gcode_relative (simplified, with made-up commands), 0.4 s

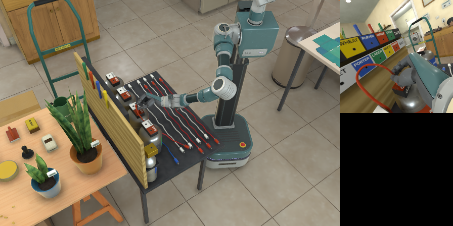R 294 -644 943, 45 -84 -31, -77 -54 33, 2, tips 17 36 124, 22 54 127, 8 51 126, -10 43 56, -22 42 51. Base. Camera 1500 -565 2334, -64 5 -77, 7 100 1

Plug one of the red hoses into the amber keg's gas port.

G91 G1 X-1.3 Y1.6 Z2.4 A0.0 B0.0 C0.0 S12.2
M100 (thumb) -2.6 -30.0 10.4
M100 (index) 4.1 26.0 6.5
M100 (middle) 1.0 26.1 7.5
M100 (ring) 0.4 -1.6 6.9
M100 (little) 0.2 -2.5 4.8
